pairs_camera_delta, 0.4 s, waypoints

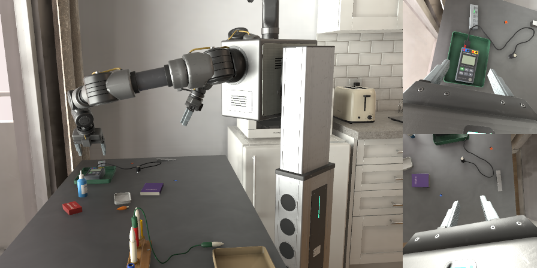R -80 -55 1745, -43 90 10, -19 -20 96, 48. L -463 77 1604, -1 72 69, 100 -3 5, 90. Base. Camera 523, -2 -98 -21

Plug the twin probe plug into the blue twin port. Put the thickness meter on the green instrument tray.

done
